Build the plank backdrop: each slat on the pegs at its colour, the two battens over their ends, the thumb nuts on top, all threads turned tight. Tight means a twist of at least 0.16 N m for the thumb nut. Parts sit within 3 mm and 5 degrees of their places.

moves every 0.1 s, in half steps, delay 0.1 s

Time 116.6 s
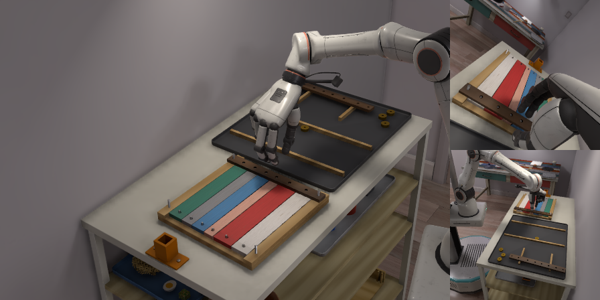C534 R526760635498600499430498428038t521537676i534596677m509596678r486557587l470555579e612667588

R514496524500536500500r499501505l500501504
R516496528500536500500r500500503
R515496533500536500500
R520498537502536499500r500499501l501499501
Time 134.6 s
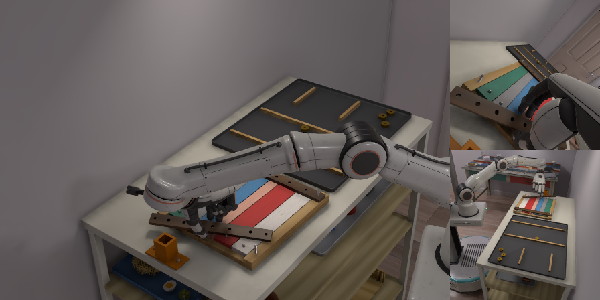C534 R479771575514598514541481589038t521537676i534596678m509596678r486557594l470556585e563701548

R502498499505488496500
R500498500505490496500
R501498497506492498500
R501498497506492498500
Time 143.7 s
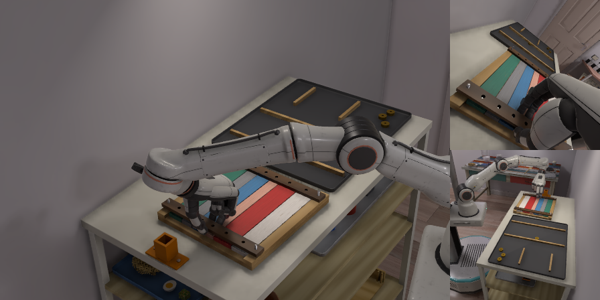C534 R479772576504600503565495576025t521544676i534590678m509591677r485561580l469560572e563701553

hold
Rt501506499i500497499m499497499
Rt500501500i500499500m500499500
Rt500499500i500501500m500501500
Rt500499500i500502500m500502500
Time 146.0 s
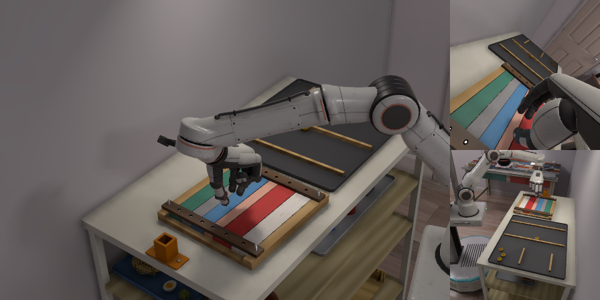C534 R495760592503600503552496585029t522542676i533593678m509592678r486557593l470556584e580680558

R579498576500478500500r500500501
R579498576500478500500i500501501
R579498578502478499500
R579498576502480499500
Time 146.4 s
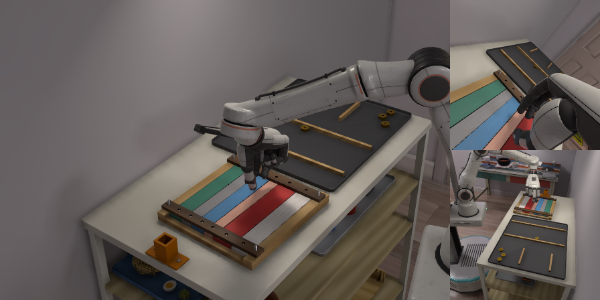C534 R511760609502600502536498593032t521540676i534593678m509593677r486557594l470556585e600667563

R578498574502478499500
R579496576502478499500
R577496577502478499500
R577498577502478499500
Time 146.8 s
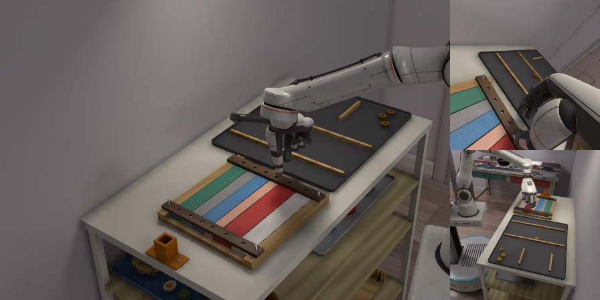C534 R528760625501600502519498598032t521540676i534593679m509593677r486557594l470556585e618660564

R579498576502478499500
R579498576502480499500
R577498577503480501500
R577498577503478501500
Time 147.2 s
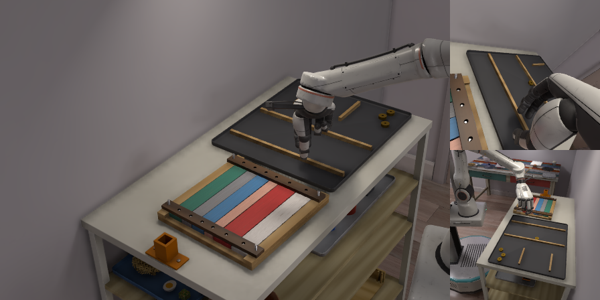C534 R547760644500600501500499600032t521540676i534593679m509593677r486557594l470556585e635658561

R577496577502478499500
R577496579502478499500
R577498577502478499500
R576498575502480499500
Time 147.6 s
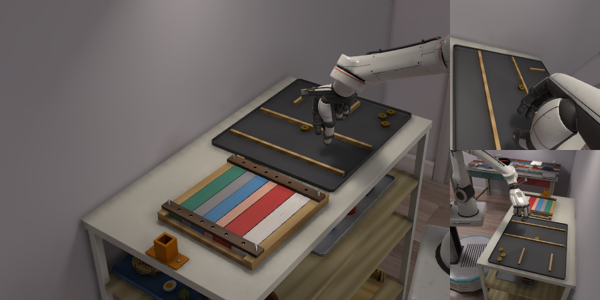C534 R561760659500600500485500599032t521540676i534593679m509593677r486557594l470556585e639658558

R573498574502480499500
R567498570502480499500
R564496567502482499500
R562496561502482499500
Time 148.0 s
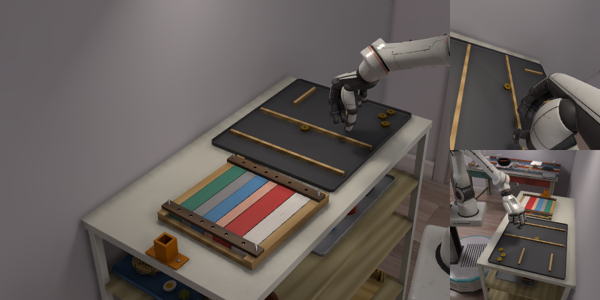C534 R577760674500600500469500595032t521540676i534593679m509593677r486557594l470556585e638658559

R562498561503482501500
R562498561502482499500
R565498564502482499500
R566498566502480499500
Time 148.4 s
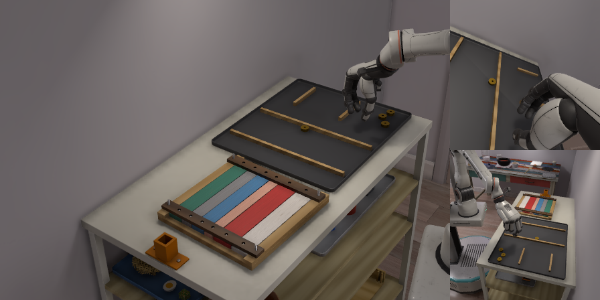C534 R590759688500600500456500590032t522540676i534593679m509593677r486557594l470556585e636658566

R568500567502478499500
R567500568500474500500
R559504560500478500500
R550508549502486499500
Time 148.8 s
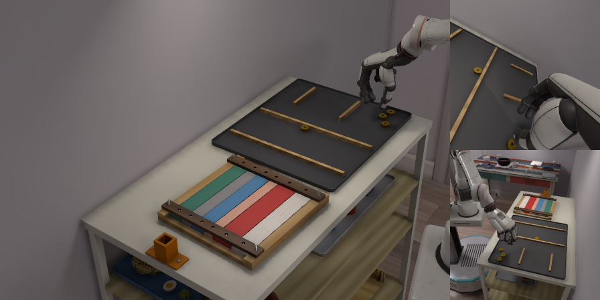C534 R605760703500600499441501581032t521540676i534593679m509593677r486557594l470556585e637660580

R535522533
R522542521502498499500
R510548509
R504540500
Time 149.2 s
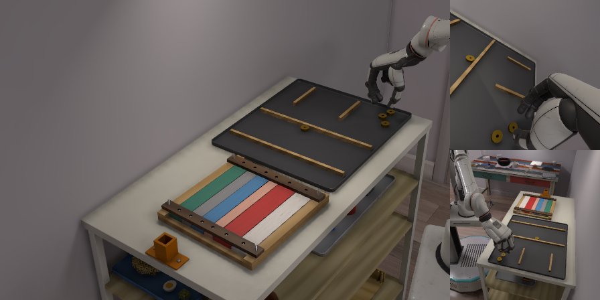C534 R612767710500600499437501578032t522540676i534593679m509593677r486557594l470556585e638664591

R501522497
R499508498
hold
hold
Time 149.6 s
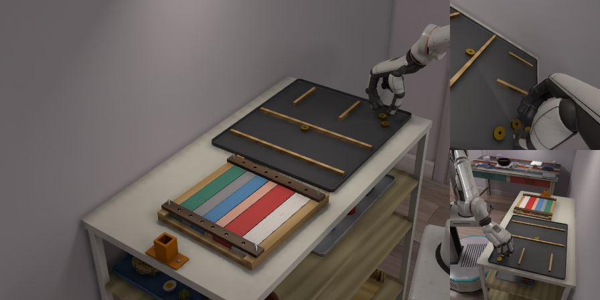C534 R613771711500600500437500578032t522540676i534593679m509593677r486557594l470556585e638665593

hold
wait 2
R498498494
hold
hold
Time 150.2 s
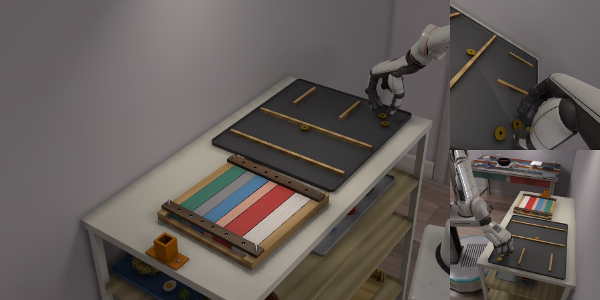C534 R612771710500600500437500578032t522540676i534593679m509593677r486557594l470556585e638665593

R499498498
hold
R499500498
R499512498
R499524498500502500500
R500528500
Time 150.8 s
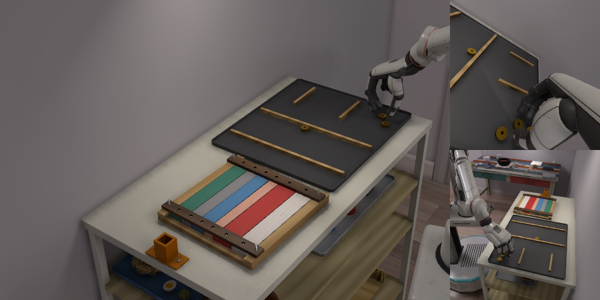C534 R612774710500600500438500578032t522540676i534593679m509593677r486557594l470556585e638665594

R500522500
R501512497
hold
hold
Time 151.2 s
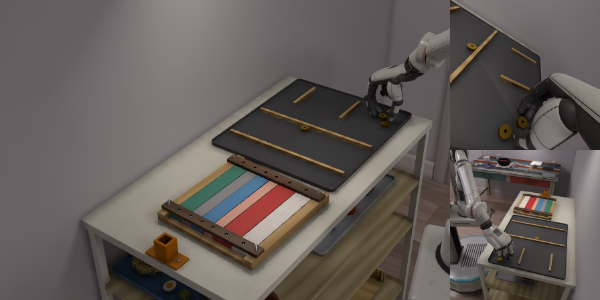C534 R612777710500600500438500578032t522540676i534593679m509593677r486557594l470556585e638666595

Ri500500499
Rt500502500i500496499m500498500
Rt500504501i500494500m500496501
Ri500496500m500496500
Rt500504500i500496500m500495500
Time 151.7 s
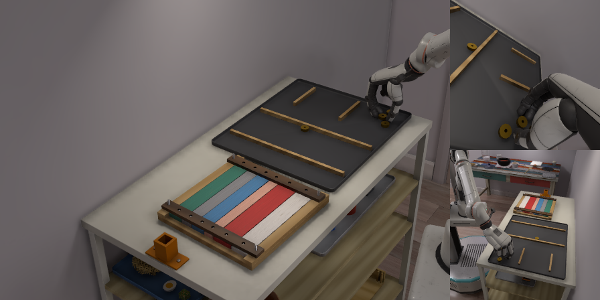C534 R612777710500600500438500578026t522542677i534588678m509590678r486557594l470556585e638665595

Rt500506500i500495500m500495500
Rt500506500m500495500
Rt500501500i500495500m500495500
Rt500505498i499498499m500498499r500500499
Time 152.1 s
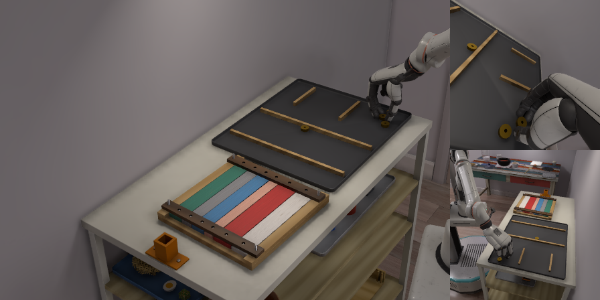C534 R612777710500600500438500578018t522545678i534584678m509585679r486557594l470556585e638665595

Rt500511496i499496498m499496497r500501496l500500497
Rt501518495i499495498m499495497r500500496l501500496
Ri499494498m500493497r500500496
Rt501510497i499496498m500495498r500500496l501501496
Rr500500496
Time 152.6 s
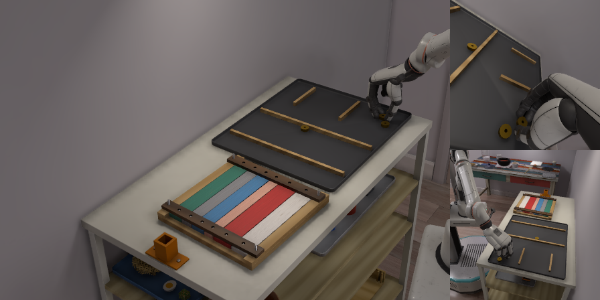C534 R612778710500600500438500578016t521547676i534584678m509585678r486557590l470556581e638665595

Rr500501496l501501497
Rt501510498r500501496l500501497
hold
R500494500r499501496l500501497
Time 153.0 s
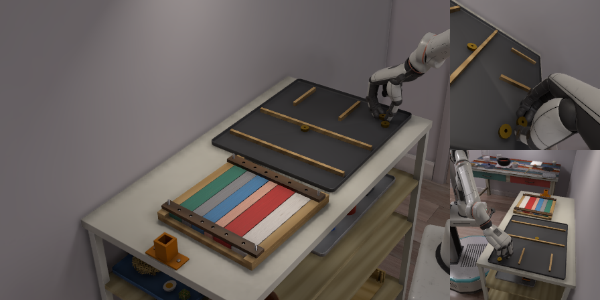C534 R612778710500600500438500578017t521547676i534584677m509585678r486558584l470558576e638665595

R499476498
R498454496i499496499r499501497l500501497
R487436488t501511497i499495499m500494498r500502498
R469432478t501510497l500501499
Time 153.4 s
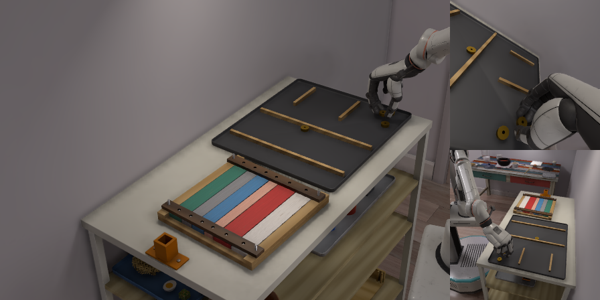C534 R612771710500600500438500578017t522547677i533584677m509585678r486559580l469559573e638664591

R448448463t501511497r500502499
R430468451t501513496i499494498m500493497
R420486442500502500500t501514496i499493498m499492497
R414494438
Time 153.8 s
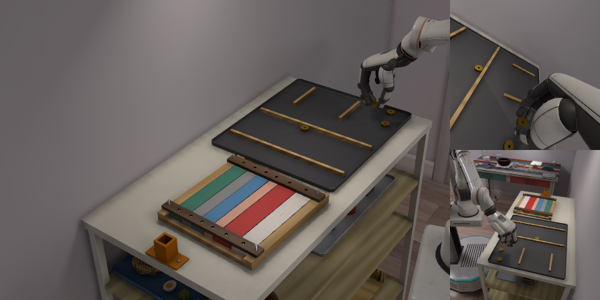C534 R602762703500600500438500578016t522547677i534584678m509585678r486561579l469560572e636661583

R412498437
R412500437498500501500
R412500437
R412498437
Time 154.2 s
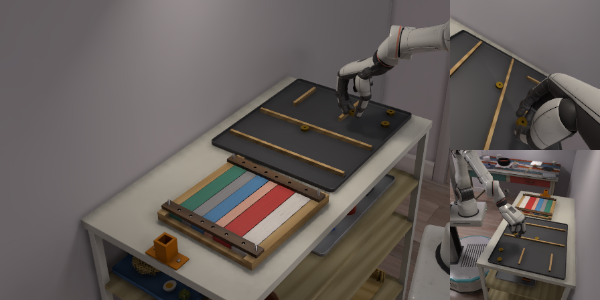C534 R582761689501600500439500579016t522547676i534583678m508585678r486561579l469560572e634659573

R412498437500502500500
R414498438
R412500437
R412498439
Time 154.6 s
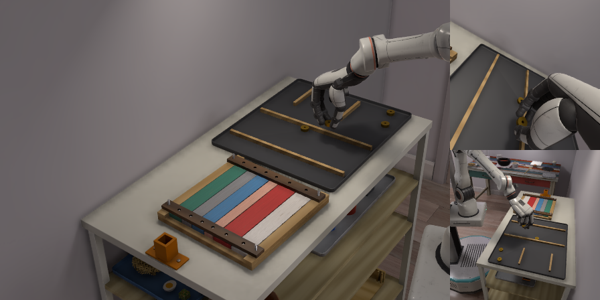C534 R562761675501600501440500580016t522547676i534583678m508585678r486561579l469560572e634658568

R412498437499502503500
R414498438
R412498439
R412498439
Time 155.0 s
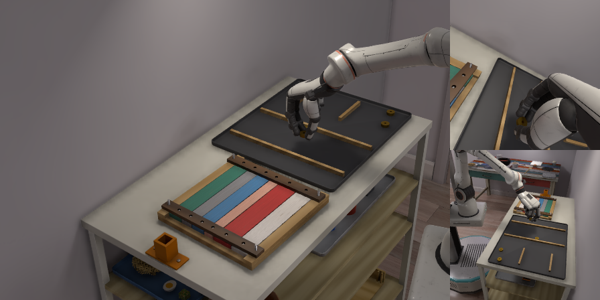C534 R543761661501600501440500580016t522547676i534583678m508585678r486561579l469560572e632658566

R412500439499502503500
R414500438
R412498439
R412498439
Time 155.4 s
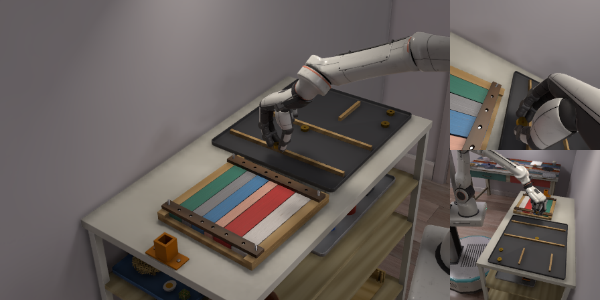C534 R523761648501600501441500581016t522547676i534583678m508585678r486561579l469560572e626659568

R412498439498500501500
R415498440498502501500
R414498438
R414498438
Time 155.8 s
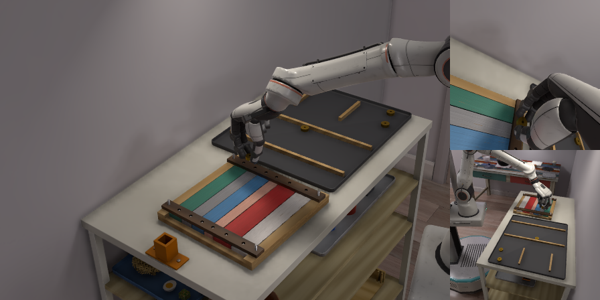C534 R503761634501600500442500581016t522547676i534583678m508585678r486561579l469560572e615661569

R412498439499500503500
R412498439
R415498440
R417498439
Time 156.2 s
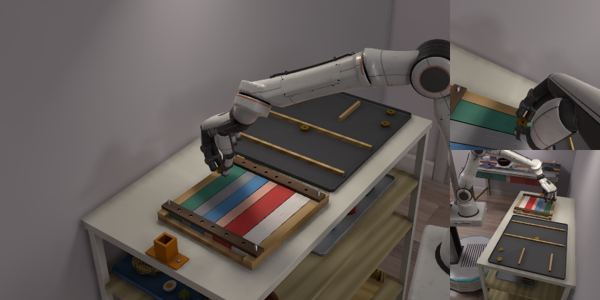C534 R483761620501600500442501582016t522547676i534583678m508585678r486561579l469560572e602666569

R420498442499502503500
R424498447
R437498457
R454500467
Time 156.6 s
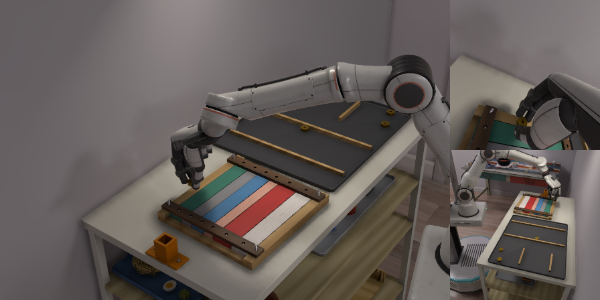C534 R465761607501600500443501582016t522547676i534583678m508585678r486561579l469560572e588674567

R463500474
R468502479
R473506481
R481510486t499509497i499496498m501494497
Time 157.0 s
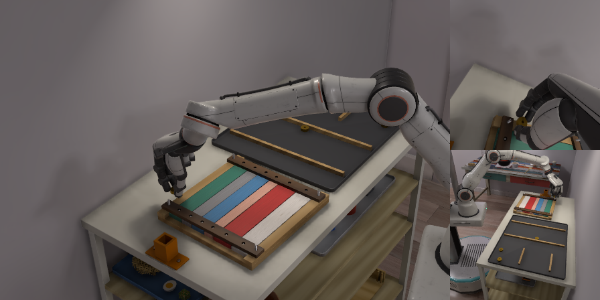C534 R455762600501600500443501582016t522547676i534583678m508585678r486561579l469560572e580680565

R491506493
Ri499496499
Rt501510498
hold
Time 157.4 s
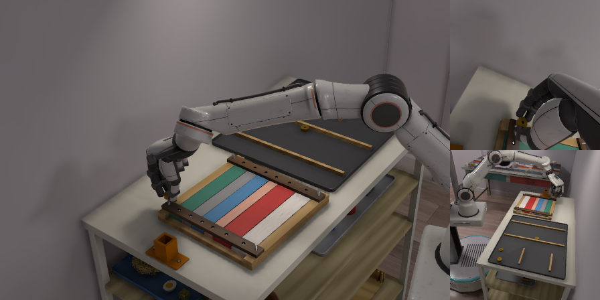C534 R452764598500600500443500582017t521546676i534583677m509585678r486561579l469560572e578682564

R503498501
hold
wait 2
R503498503
R506498504
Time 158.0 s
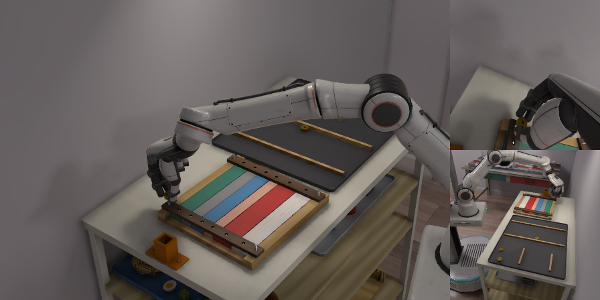C534 R452764598500600500443500582017t521546677i534583678m510585678r486561579l469560572e578682564

hold
hold
hold
R498498501
R496500500
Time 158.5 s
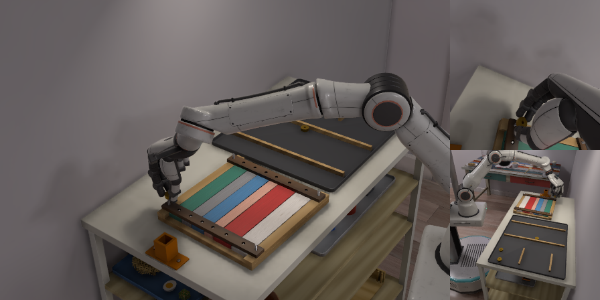C534 R453764599500600500443500582017t521546677i534583678m510585678r486561579l469560572e578682565

R497504499
R500508500
R503508501
R503506501
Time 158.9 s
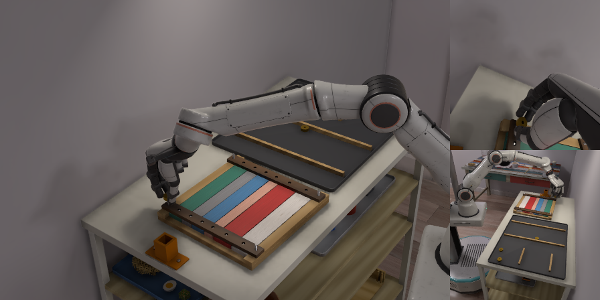C534 R452766598500600500443500582017t521546677i534583678m510585678r486561579l469560572e577683565

R503504501t502511497m499495498
R503506501
R503506501
R503506501
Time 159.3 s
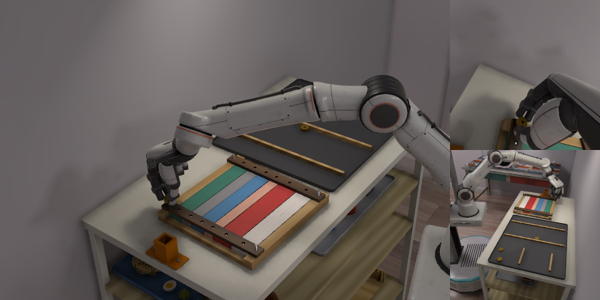C534 R452767598500600500443500582017t522546677i534583678m509585678r486561579l469560572e577683565

hold
Rm500494498
Rt501513496i499495498
Rt501511497i499496499
Rt501509498i499497499m500496498
Rt500503500i500499500m500499500
Rt500499500i500501500m500501500
Rt500499500m500501500
Rt500499500i500502500m500502500
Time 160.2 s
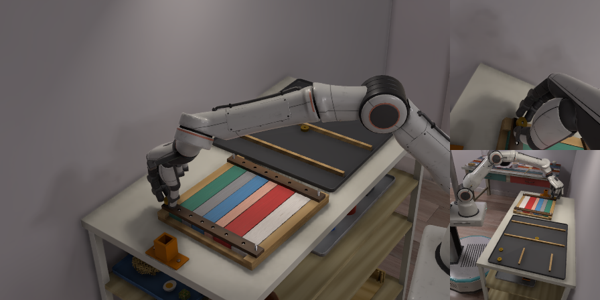C534 R452768599500600500443500582019t522544677i534584678m509586678r486561579l469560572e577683565

Rt500498500i500503500m500503500
Rt500495500i500507500m500506500r500499502l500499502
Rt500495499i500507500l500500504
Rt500497499r500497508l500498505
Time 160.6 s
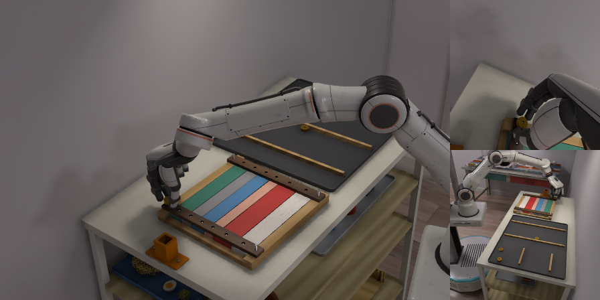C534 R452768599500600500443500582028t521541677i534589678m509591678r486560580l469559573e577683565

Rr500498506l501497508
Rt500501500m500501500
Rr500500503l501500502
R501496502r500500503l501500502
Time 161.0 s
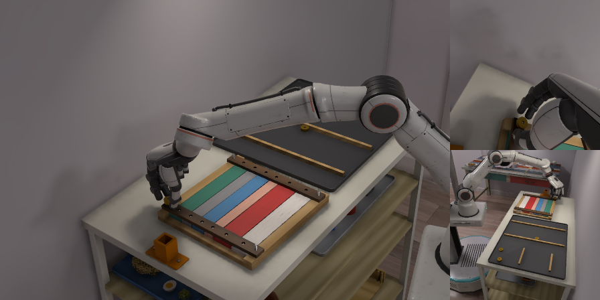C534 R452768599500600500443500582032t521539676i534593678m509593678r486558587l469556582e577683565

R501492502502500499500r500500503l501500502
R500486504r500500503
R496486506r500500503l500499502
R492492507r500500503
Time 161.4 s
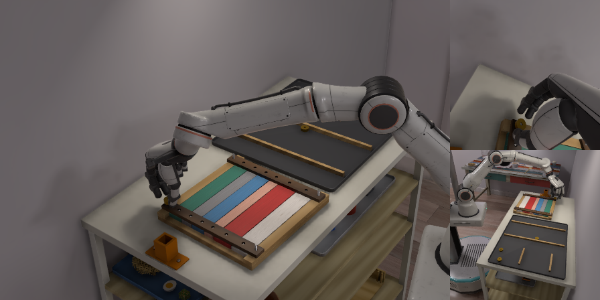C534 R451766599500600500443500582032t521540676i534593678m509593678r486558591l470556583e576683565

R487500505r500499502
R485500506
R483500507l501500500
R482500509t500501500
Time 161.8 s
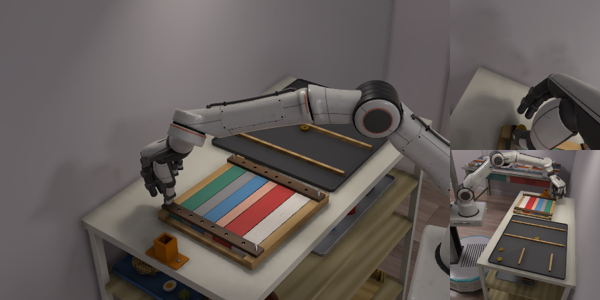C534 R448766600501600500443500582033t521538677i534593678m509593678r486557594l469555585e574686565

R485500515
R489502522t500503500
R497502525
R502502527t499505499
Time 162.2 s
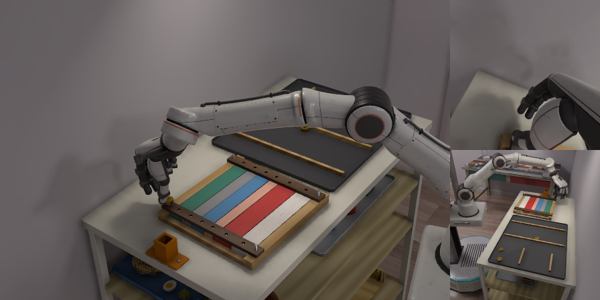C534 R444766603501600500443500582035t524536677i534593678m509593678r486557594l470555585e570690566

R512502525t496506499
R519500520t496505499
R525500514t495502499
R528500506
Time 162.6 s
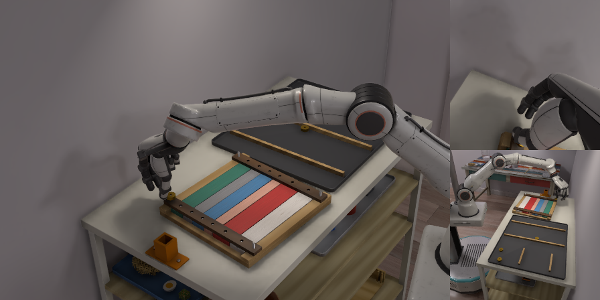C534 R446767607500600500443500582028t524543676i534593678m509593678r486557594l470555585e571689568

R527500498t494498500
R524500490t494495501
R520500485t492494501
R512500482t493495501
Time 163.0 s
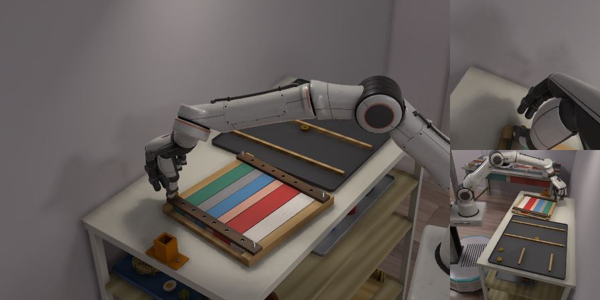C534 R451766606500600500443500582029t522543676i534593678m509593678r486557594l470555585e575685567

R502500480t496496501
R496498480t502499500
R497498486t504501500
Rt504501500
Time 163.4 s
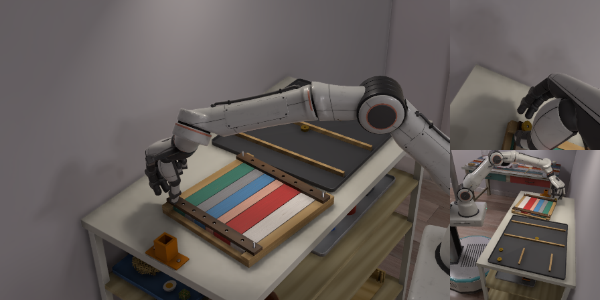C534 R451767601500600500443500582033t518539677i534593678m509593678r486557594l470555585e576684566

hold
hold
R503488501
R503480503
R512484508
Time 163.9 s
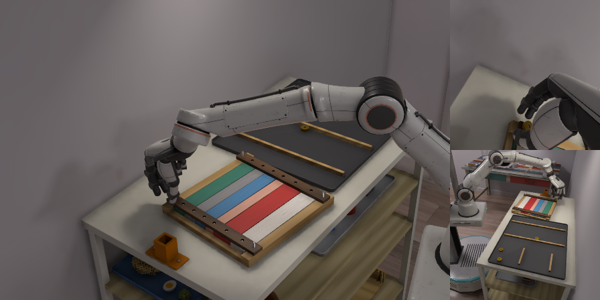C534 R451766601500600500443500582032t521539677i534593678m509593678r486557594l470555585e576684565

R521494515
R521498515500502500500
R518498512
R511500506
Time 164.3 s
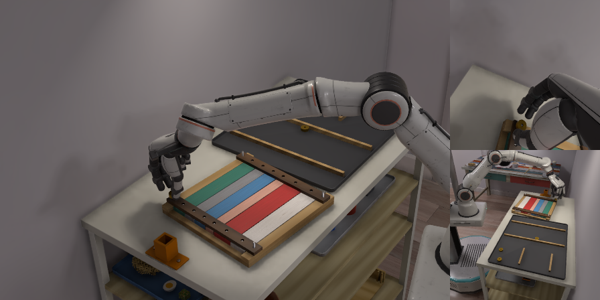C534 R454764604500600500443500582032t521539677i534593678m509593678r486557594l470555585e578682566

hold
hold
R497500510
R492502518500498500500
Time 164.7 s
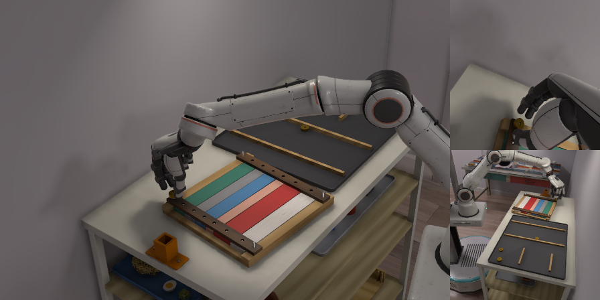C534 R455764604500600500444500583032t521539677i534593678m509593678r486557594l470555585e579681566

R493506516
R496506506
R494504500
R491504499
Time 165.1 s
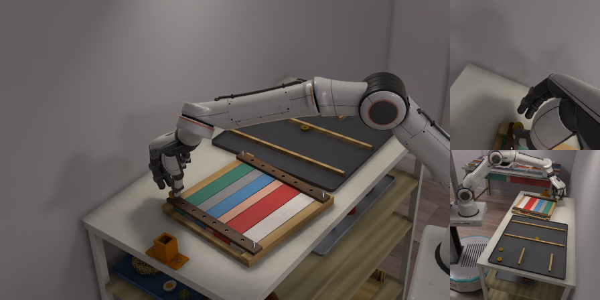C534 R453766607501600500443500582032t521539677i534593678m509593678r486557594l470555585e577683568

R487504501t501501500
R482502503
R482502509t502503499
R485502517t502504499
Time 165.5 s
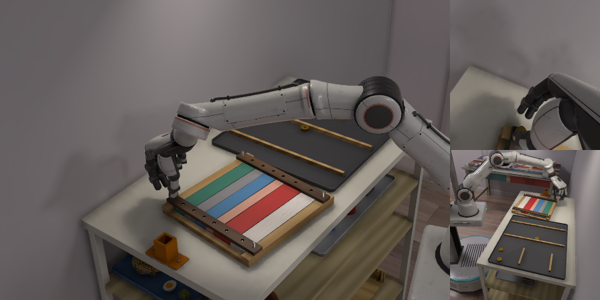C534 R450766607501600500443500582034t521537677i534593678m509593678r486557594l470555585e574686568

R492502523
R497502525t499505499
R506500526
R515500526t494505499
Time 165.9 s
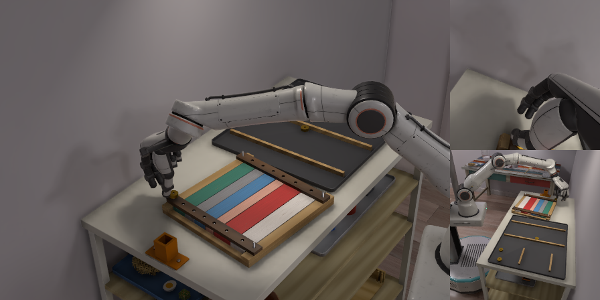C534 R447766610501600500443500582034t526538677i534593678m509593678r486557594l470555585e572689569

R524500521t492503499
R526500511t492499500
R526500500t495497501
R526500494t496494501
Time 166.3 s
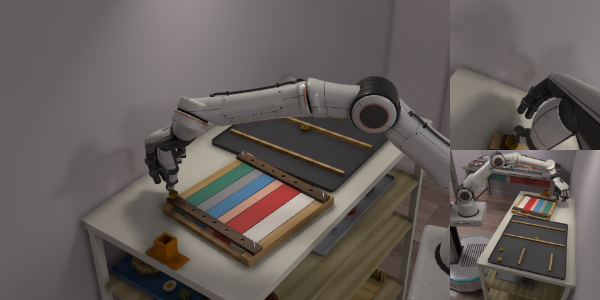C534 R450766614500600500443500582025t522546675i534593678m509593678r486557594l470555585e574686571

R523502486t497492502
R516502481t499490502
R507500475t501491502
R498500475t503492502
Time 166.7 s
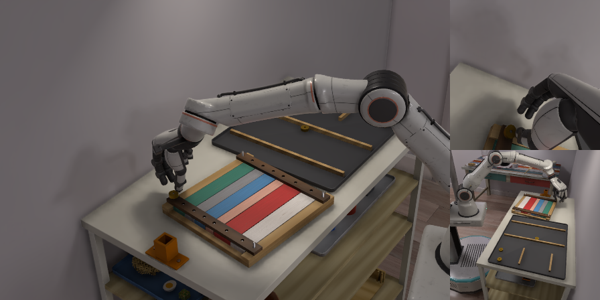C534 R454767612500600500443500582028t517543676i534593678m509593678r486557594l470555585e578682569

R491502478t504494501
R486502482t505497501
R483500490t505501500
R480498498t505503500
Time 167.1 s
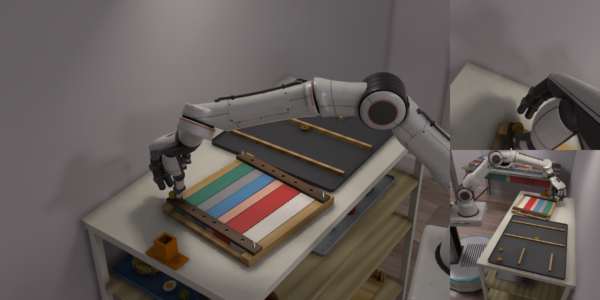C534 R453767607501600500443500582038t519533677i534593678m509593678r486557594l470555585e577683568

R481498508t503504500
R484498513t501505499
R489498520t499506499
R496498523t498505499
